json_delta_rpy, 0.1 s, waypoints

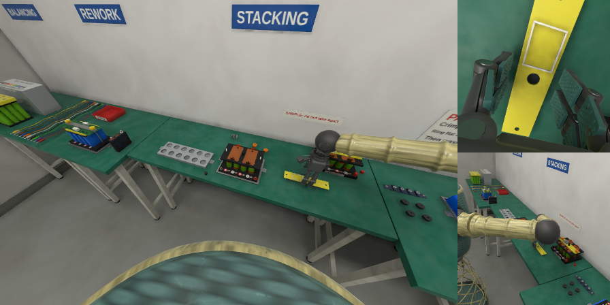R 637 -291 33, 0 -1 -100, 98 -18 0, 61. Camera 131 12 644, 70 12 -70, 17 -99 0

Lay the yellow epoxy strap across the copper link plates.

{"arm": {"position": {"x": -0.3, "y": 0.3, "z": -4.8}, "rotation": {"roll": 0.0, "pitch": -0.1, "yaw": 0.0}}}
